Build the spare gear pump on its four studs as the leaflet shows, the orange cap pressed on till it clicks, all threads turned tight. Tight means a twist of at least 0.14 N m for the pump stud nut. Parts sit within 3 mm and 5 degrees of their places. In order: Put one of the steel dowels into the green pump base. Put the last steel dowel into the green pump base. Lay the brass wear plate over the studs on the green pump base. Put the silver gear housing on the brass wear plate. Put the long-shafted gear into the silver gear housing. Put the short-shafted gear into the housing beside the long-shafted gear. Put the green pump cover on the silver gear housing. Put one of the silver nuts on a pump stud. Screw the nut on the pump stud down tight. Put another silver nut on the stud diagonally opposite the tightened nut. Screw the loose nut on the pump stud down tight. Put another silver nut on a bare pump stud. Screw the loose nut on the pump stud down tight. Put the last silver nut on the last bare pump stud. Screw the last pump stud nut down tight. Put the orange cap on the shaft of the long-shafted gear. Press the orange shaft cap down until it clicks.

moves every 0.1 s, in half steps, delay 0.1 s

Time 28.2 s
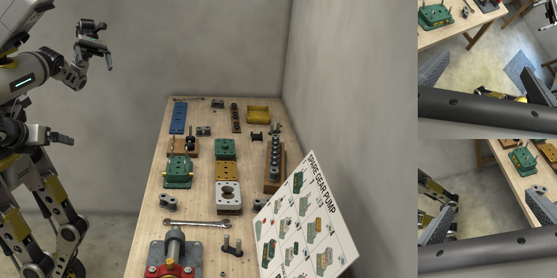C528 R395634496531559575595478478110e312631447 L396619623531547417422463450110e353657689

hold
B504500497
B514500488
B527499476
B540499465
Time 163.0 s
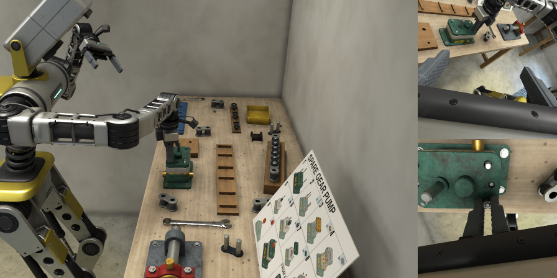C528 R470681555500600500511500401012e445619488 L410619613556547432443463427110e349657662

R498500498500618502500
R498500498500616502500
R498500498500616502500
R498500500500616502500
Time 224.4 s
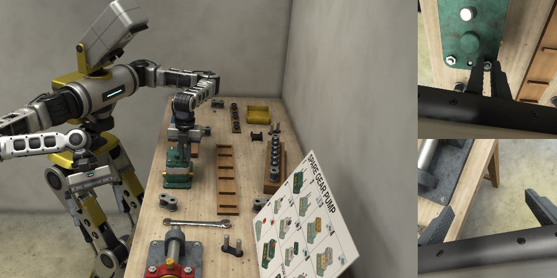C528 R430674465530581449414500448110e341634488 L483682555500600500599500488012e503636624

L500500500500492500500
L500500500500452500500
L500500500500408500500
L500500500500388500500
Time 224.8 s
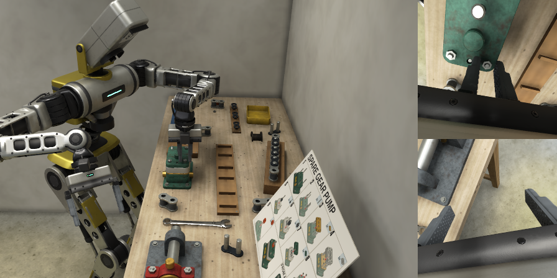C528 R430674465530581449414500448110e341634488 L483682555500600500599500513022e503636624

L500500498500384500500
L500500498500384500500
L500500500500384500500
L500500500500384500500
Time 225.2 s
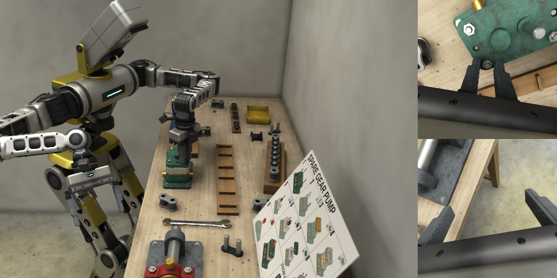C528 R430674465530581449414500448110e341634488 L483682555500600500554500584022e503636624

L500500500500384500500
L498500500500384498500
L500500500500384498500
L500500500498384500500
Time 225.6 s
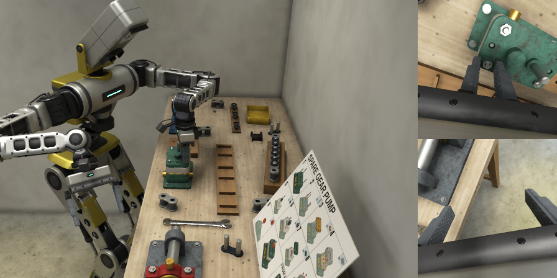C528 R430674465530581449414500448110e341634488 L483682555500600501471499596022e503636623

L500500500498382500500
L500500500500382500500
L500500500500384500500
L500500500500384500500
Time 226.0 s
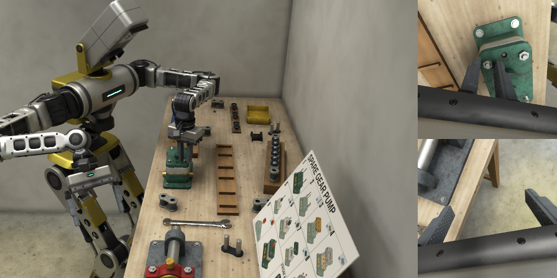C528 R430674465530581449414500448110e341634488 L483682555500600500408500538022e503636624

L500500500500384500500
L500500500500384498500
L500500500500384498500
L500500500500384500500
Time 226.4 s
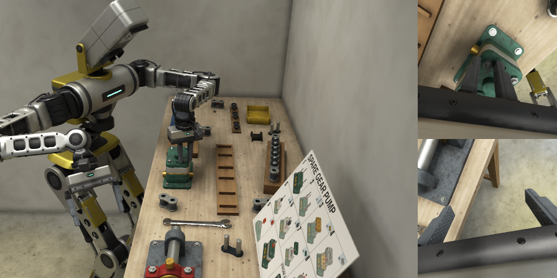C528 R430674465530581449414500448110e341634488 L483682555500600500411501454022e503637624

L500500500500384500500
L500500500500384500500
L500500500500384500500e500512502
L500500500500384498500
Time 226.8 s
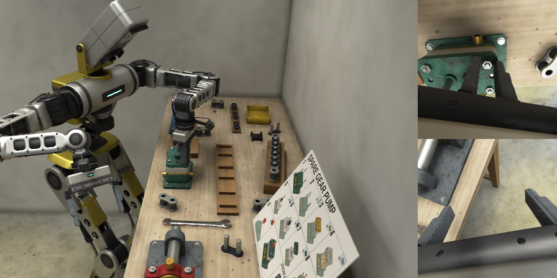C528 R430674465530581449414500448110e341634488 L483682555500600500478500403022e503637623

L500500500500392498500
L498500500500432500500
L500500500500474500478
L500500500500496500500
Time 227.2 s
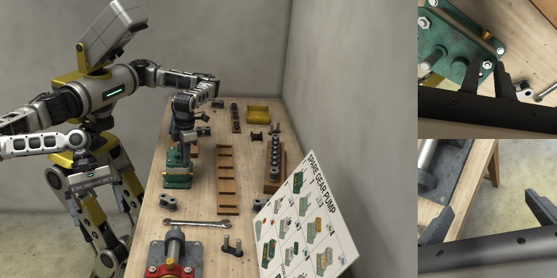C528 R430674465530581449414500448110e341634488 L482682555500600500539500408021e503638623

L500500500500510500500
L500500500500550500500
L500500500500592500500
L500500500500612500500
